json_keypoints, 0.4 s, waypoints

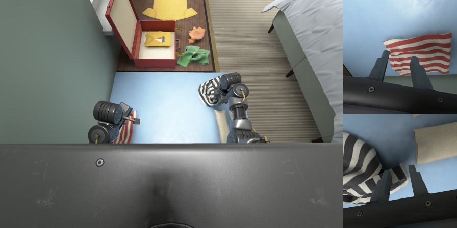R 531 -285 857, 0 0 -100, -100 0 0, 33. L 373 218 971, 28 -1 -96, -83 51 -24, 40. Base. Head 0 66. Camera 110 0 1618, 41 0 -91, 0 -100 0
{"right": {"points": [530.2, -285.6, 976.6, 557.5, -285.3, 856.7, 504.1, -285.1, 856.5]}, "left": {"points": [339.5, 219.0, 1086.0, 348.4, 233.5, 963.5, 397.8, 203.1, 978.1]}, "base": [0.0, 0.0, 0.000], "head": [-0.002, 1.153]}

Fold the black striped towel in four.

{"right": {"points": [529.2, -285.4, 966.4, 554.5, -285.1, 846.5, 505.1, -284.8, 846.3]}, "base": [-0.1, 0.0, 0.001]}
